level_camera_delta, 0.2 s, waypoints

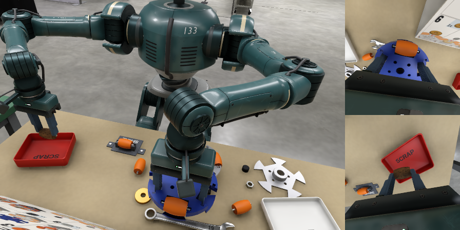R -357 467 516, 1 100 0, -97 1 25, 43. L 34 416 280, 0 100 0, -97 0 25, 82. Base. Camera 1369, 3 61 79, 100 -5 0

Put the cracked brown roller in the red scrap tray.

R480502501500500500488 L500498501501500500488 B500500500
